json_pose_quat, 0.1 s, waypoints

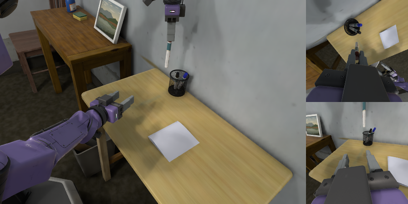R 428 256 129, 35 92 -16, 93 -34 10, 55. L 563 466 289, 8 0 -100, 10 -100 1, 14. Camera 585 -304 618, -7 75 -66, 99 15 7
{"right": {"position": [0.428, 0.256, 0.129], "rotation": [0.339, -0.604, -0.463, -0.552], "gripper": 0.055}, "left": {"position": [0.563, 0.466, 0.289], "rotation": [0.004, 0.998, 0.049, 0.041], "gripper": 0.014}}

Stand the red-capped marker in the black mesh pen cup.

{"right": {"position": [0.428, 0.257, 0.129], "rotation": [0.336, -0.605, -0.465, -0.552]}, "left": {"position": [0.601, 0.514, 0.289], "rotation": [0.000, 0.998, 0.050, 0.045], "gripper": 0.000}}
